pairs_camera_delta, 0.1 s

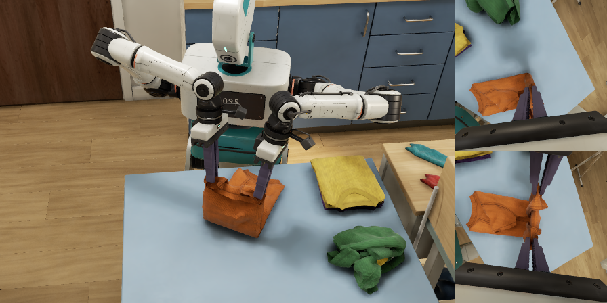R -42 66 1520, 2 89 46, -41 43 -80, 8. L 85 106 1478, -20 83 53, -39 43 -82, 8. Base. Camera 2037, 2 -75 -66

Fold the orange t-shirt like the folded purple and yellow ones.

R: position x=-2 y=+6 z=-7 rotation rx=-0.1 ry=+0.0 rz=+0.0 grip=-1 | L: position x=-2 y=+6 z=-7 rotation rx=-0.1 ry=+0.0 rz=+0.0 grip=-1 | base forward=-8 left=+0 turn_left=+0.0
